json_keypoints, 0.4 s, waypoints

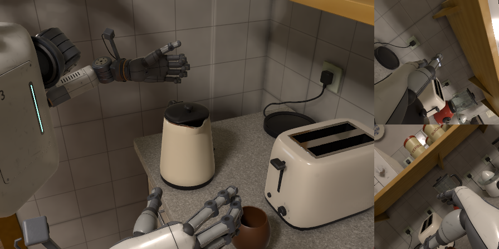R 425 -66 1215, 12 99 1, 95 -12 28, 96, tips 15 -12 123, 21 106 124, 4 106 125, -13 107 122, -28 104 102. L 253 388 1216, 79 -60 12, -60 -80 0, 0, tips 64 -96 79, 23 -81 105, 5 -84 111, -14 -79 105, -31 -69 91. Camera 525 -431 1548, -24 83 -50, 96 27 -1
{"right": {"points": [411.1, -185.1, 1213.7, 369.7, -59.2, 1199.3, 480.3, -72.6, 1231.4], "thumb": [14.9, -12.0, 123.1], "index": [21.1, 105.6, 124.2], "middle": [3.9, 106.3, 125.3], "ring": [-12.6, 106.7, 121.6], "little": [-28.1, 104.3, 102.2]}, "left": {"points": [157.8, 459.5, 1202.1, 247.2, 380.0, 1216.1, 259.2, 396.0, 1216.0], "thumb": [64.2, -95.7, 79.5], "index": [23.0, -80.8, 105.0], "middle": [4.5, -84.5, 111.0], "ring": [-13.6, -78.5, 105.3], "little": [-31.4, -68.6, 91.2]}}

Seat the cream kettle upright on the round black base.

{"right": {"points": [411.1, -184.9, 1213.6, 369.6, -59.1, 1199.3, 480.3, -72.4, 1231.4]}, "left": {"points": [197.8, 539.9, 1173.8, 244.5, 430.5, 1192.8, 262.1, 440.1, 1193.9], "thumb": [64.1, -95.7, 79.3], "index": [22.9, -81.2, 105.0], "middle": [4.5, -84.6, 111.3], "ring": [-13.7, -78.6, 105.3], "little": [-31.3, -68.3, 91.2]}}
